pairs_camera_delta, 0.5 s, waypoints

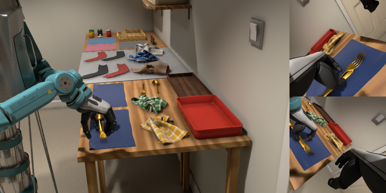R -155 121 1076, 4 93 37, 92 -18 36, 46, tips 15 16 124, 21 77 125, 4 77 125. L -168 121 1297, 3 93 36, -100 6 -7, 24, tips 15 -27 125, 21 -66 126, 4 -67 125. Base. Camera 603, -3 -93 -37

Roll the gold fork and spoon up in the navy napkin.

R: position x=-8 y=+1 z=+15 rotation rx=+0.3 ry=+3.2 rz=+0.3 grip=-18 thumb thumb_x=+0 thumb_y=+8 thumb_z=+0 index index_x=+0 index_y=-7 index_z=+0 middle middle_x=+0 middle_y=-6 middle_z=+0 | L: position x=-6 y=-25 z=-4 rotation rx=+0.3 ry=+0.0 rz=+0.0 thumb thumb_x=+0 thumb_y=+0 thumb_z=+0 index index_x=+0 index_y=-1 index_z=+0 middle middle_x=+0 middle_y=+0 middle_z=+0 | base forward=+0 left=+1 turn_left=+0.0
